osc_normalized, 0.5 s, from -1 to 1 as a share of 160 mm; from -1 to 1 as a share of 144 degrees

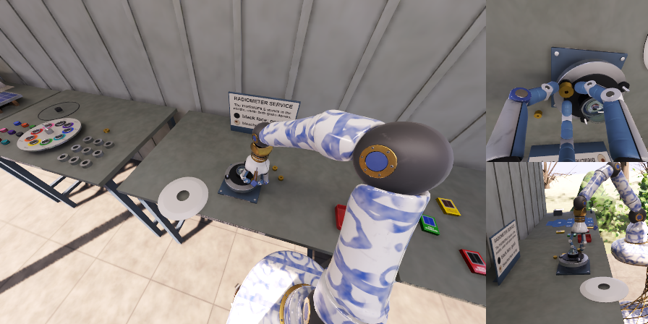R 434 251 96, 6 9 -99, 41 90 11, 31, tips 0 -23 147, 20 11 147, -21 12 147. Base. Head 17 48. Camera 16 173 672, 64 19 -74, 29 -96 0

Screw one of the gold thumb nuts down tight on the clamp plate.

[0.004, -0.004, -0.008, -0.025, -0.043, 0.443, 0.56, 0.000, 0.000, 0.000, 0.000, 0.000, 0.000, 0.000, 0.000, 0.000, 0.000, 0.000, 0.000, 0.000, 0.000]
